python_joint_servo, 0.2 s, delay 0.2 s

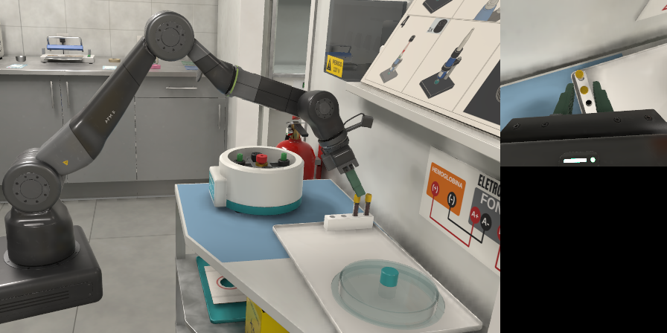R joints 14 49 58 -9 43 -163, 752 -268 108, 45 -23 -86, -45 -89 0, 30. Torso joints 407. Base. Camera -16 -1128 532, 45 83 -32, 88 -46 5
arm.servo_j([0.248, 0.857, 1.016, -0.164, 0.751, -2.838])
arm.gripper.move(0.030)
torso.move(0.407)
base.move(0.000, 0.000, 0.000)

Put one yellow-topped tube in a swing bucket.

arm.servo_j([0.248, 0.876, 1.037, -0.172, 0.711, -2.827])
